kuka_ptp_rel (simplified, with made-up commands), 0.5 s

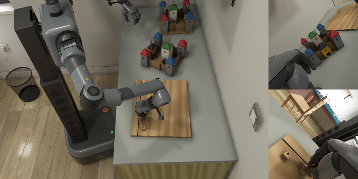R joints 5 85 -26 101 112 -95 -152, 343 -439 63, 9 22 -97, -93 37 0, 1, tips 17 37 123, 24 54 124, 6 55 124, -13 40 65. L joints 37 96 -50 132 86 -37 1, 488 231 192, 1 0 -100, -67 74 0, 45, tips 17 -16 123, 26 -78 124, 6 -78 124, -15 -78 121. Torso joints 698. Base. Camera 155 -1202 1232, 13 63 -77, 95 -29 -8

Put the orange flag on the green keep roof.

R: PTP_REL {A1 -1.06, A2 3.45, A3 2.51, A4 2.15, A5 3.28, A6 -0.67, A7 0.67}
R: GRIP(0.0)
R: SET_ring({ring_x -0.1, ring_y 0.1, ring_z -2.8})
L: GRIP(45.6)
